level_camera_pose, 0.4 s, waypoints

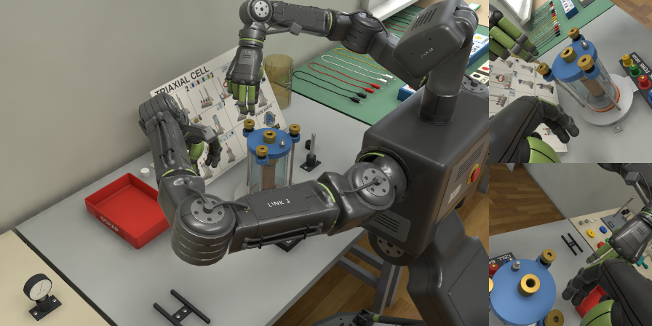R 24 690 1114, 4 100 -1, -29 0 -96, 38, tips 15 20 125, 23 73 125, 6 74 125, -10 40 66, -22 39 60. L -85 748 938, 2 100 -2, -54 0 -84, 38, tips 15 -20 124, 24 -73 125, 6 -74 126, -9 -40 66, -21 -39 59. Base. Camera 965, 0 62 79, 100 -1 0
R506673529504600499471500404038t500500500i500500500m500500500r500500500l500500500 L479687484502600498446500416038t500500500i500500500m500500500r500500500l500500500 B500500500

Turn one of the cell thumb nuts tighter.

R504674527505600499479500402038m500501500r500500499 L477691484502600498446499416039i501499500
